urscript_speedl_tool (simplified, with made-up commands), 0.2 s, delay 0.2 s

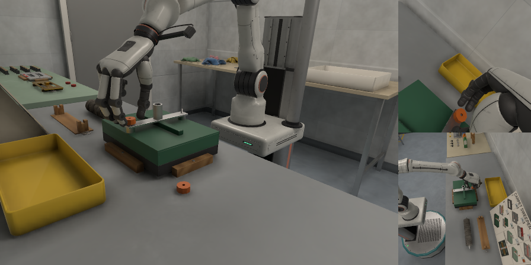R -167 207 655, 0 100 1, -62 0 -79, 42, tips 21 34 177, 34 98 178, 9 98 178, -14 57 94, -31 56 84. Camera 1145, 1 35 93, 100 -4 0

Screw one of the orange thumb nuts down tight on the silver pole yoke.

speedl(in_tool([0.000, 0.007, -0.002, -0.01, 0.01, -0.91]), a=5)
rq_move(175)
set_thumb([0.000, 0.000, 0.000])
set_index([0.000, 0.000, 0.000])
set_middle([0.000, 0.000, 0.000])
set_ring([0.000, 0.000, 0.000])
set_little([0.000, 0.000, 0.000])
